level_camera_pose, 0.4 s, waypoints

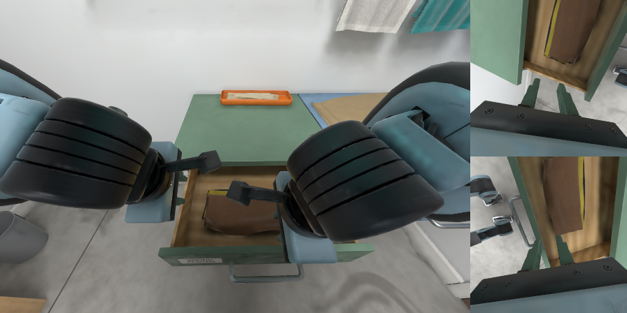R 88 304 117, 0 98 21, -1 -21 98, 29. L -115 278 181, 1 90 44, 0 44 -90, 35. Base. Head 0 45. Camera 1157, 0 71 71, 100 0 0
R522576279500598521499479598029 L471570295501590544500544410035 B500500500 E500500

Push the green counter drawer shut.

R519586265501600506499494600029 E500499
